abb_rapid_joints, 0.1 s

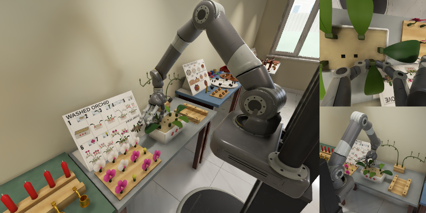R joints 10 41 7 104 -8 54 -114, 548 4 105, -18 18 -97, 1 98 18, 11, tips 0 -19 175, 30 126 156, 0 15 177, -30 126 155. Torso joints 752. Base. Camera 24 621 642, 56 -67 -48, -76 -65 3
MoveAbsJ [10.1,41.2,6.7,104.1,-7.8,54.4,-114.3], vmax, fine, tool0;
g_MoveTo 10.9;
Set_thumb [0.0,-19.0,174.8];
Set_index [30.3,126.2,155.6];
Set_middle [0.0,15.3,177.4];
Set_ring [-30.3,126.1,155.3];
Set_torso [752.1];
Set_base [0.0,0.0,0.0];

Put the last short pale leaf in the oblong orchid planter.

MoveAbsJ [10.1,41.7,6.7,104.0,-7.7,54.0,-114.1], vmax, fine, tool0;
g_MoveTo 0.3;
Set_thumb [0.0,10.3,160.1];
Set_index [30.3,126.5,155.3];
Set_middle [0.0,-26.9,151.4];
Set_ring [-30.3,126.4,155.0];
